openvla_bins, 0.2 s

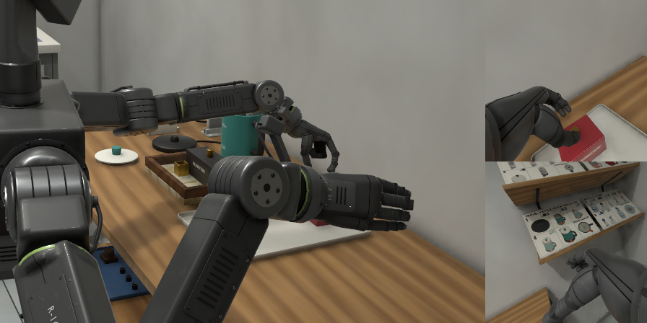R 153 44 1013, 31 15 94, 95 2 -32, 81, tips 13 -10 103, 18 89 104, 3 90 105, -11 90 102, -24 88 86. L 172 16 1768, 16 99 2, -94 15 -31, 34, tips 13 -16 105, 20 -62 105, 5 -62 105, -8 -34 55, -18 -33 50. Base. Camera 724, 5 -94 -34

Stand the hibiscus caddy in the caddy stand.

128 128 128 128 128 128 255 128 128 128 128 128 128 128 128 128 128 128 128 128 128 128 128 130 129 128 128 128 103 128 126 128 128 129 128 128 129 128 128 128 128 128 128 128 128 128 128
